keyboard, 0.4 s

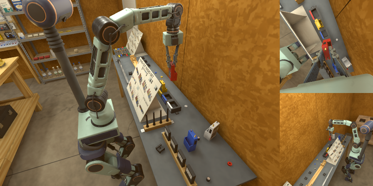R 154 410 794, 1 100 -1, 99 -1 11, 20. Base. Camera 1590, -5 61 79, 100 9 0

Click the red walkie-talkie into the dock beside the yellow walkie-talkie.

> a31 f4 w108 q5 x20
